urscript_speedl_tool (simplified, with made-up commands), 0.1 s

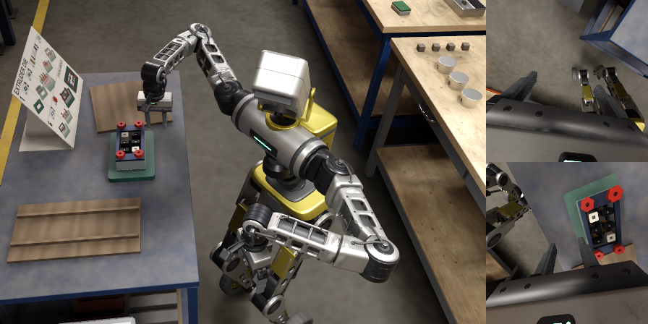R -226 1138 1301, 0 100 -1, -100 0 -2, 42. L 87 1139 739, 0 100 -1, -38 1 93, 110. Base. Camera 1320, 4 71 71, 100 -6 0

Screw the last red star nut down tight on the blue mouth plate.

halt
